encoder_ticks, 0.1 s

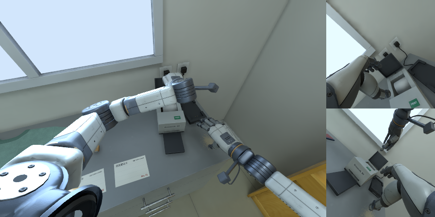R joints 37 46 -70 105 21 -9 26, 459 -4 139, 41 41 -82, 46 68 57, 93, tips 15 -7 124, 21 101 125, 4 101 125, -12 101 121, -28 101 104. L joints 55 31 -58 105 4 -103 74, 546 178 250, 28 21 -94, -81 -48 -35, 72, tips 15 -4 125, 21 -90 125, 4 -90 125, -13 -91 121, -27 -89 109. Torso joints 652. Camera 112 33 642, 61 28 -74, 42 -91 0
2474,2570,1256,3240,2287,1941,2344,93,15,-7,124,21,101,125,4,101,125,-12,101,121,-28,101,104,2676,2400,1392,3241,2092,876,2890,72,15,-4,125,21,-90,125,4,-90,125,-13,-91,121,-27,-89,109,652

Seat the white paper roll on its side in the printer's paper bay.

done
